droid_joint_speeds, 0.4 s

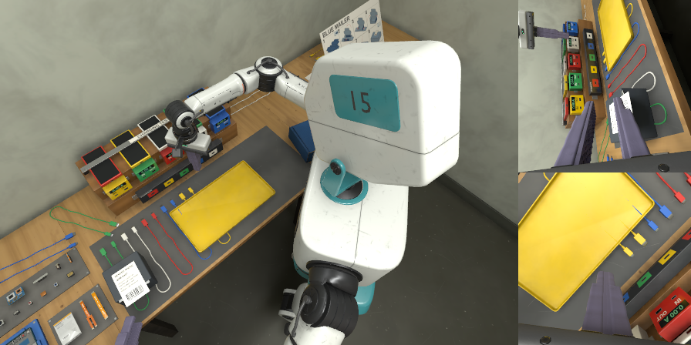R joints 94 26 -89 83 -86 94 -34, 518 -123 174, 0 0 -100, 100 0 0, 0. L joints 32 60 -19 59 -49 91 -166, 499 378 165, 26 -91 -33, -33 24 -91, 26. Torso joints 386. Base. Camera 153 358 1049, 15 -50 -85, -96 -27 -1

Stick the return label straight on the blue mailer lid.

[0.00, 0.00, 0.00, 0.01, 0.00, 0.00, 0.00, 1.00, 0.43, -0.32, -0.20, -0.56, -0.27, 0.14, -0.18, 0.80, 0.000, 0.000, 0.000, 0.000]
